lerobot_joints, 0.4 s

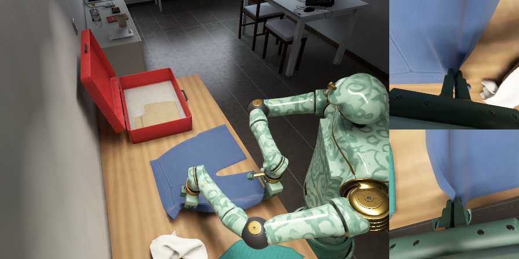R joints 86 5 -97 113 -140 106 51, 311 43 85, 0 1 -100, 43 -90 -1, 4. L joints 81 20 -80 68 88 -93 87, 639 139 67, 26 4 -96, -19 98 -1, 5. Torso joints 289. Base. Camera 446 701 1080, 17 -70 -70, -98 -20 -4
{"right_j1.pos": 85.8, "right_j2.pos": 4.6, "right_j3.pos": -97.0, "right_j4.pos": 113.5, "right_j5.pos": -139.5, "right_j6.pos": 106.4, "right_j7.pos": 50.8, "right_grip.pos": 3, "left_j1.pos": 80.8, "left_j2.pos": 20.0, "left_j3.pos": -80.5, "left_j4.pos": 67.6, "left_j5.pos": 87.6, "left_j6.pos": -92.5, "left_j7.pos": 87.4, "left_grip.pos": 5, "t1.pos": 289.0, "forward.pos": 0.0, "left.pos": 0.0, "turn_left.pos": 0.0}

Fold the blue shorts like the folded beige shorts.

{"right_j1.pos": 89.8, "right_j2.pos": 7.3, "right_j3.pos": -93.8, "right_j4.pos": 116.1, "right_j5.pos": -135.7, "right_j6.pos": 108.7, "right_j7.pos": 48.7, "right_grip.pos": 0, "left_j1.pos": 83.2, "left_j2.pos": 18.3, "left_j3.pos": -79.6, "left_j4.pos": 66.2, "left_j5.pos": 89.9, "left_j6.pos": -95.5, "left_j7.pos": 88.1, "left_grip.pos": 6, "t1.pos": 289.1, "forward.pos": 0.0, "left.pos": 0.1, "turn_left.pos": 0.0}
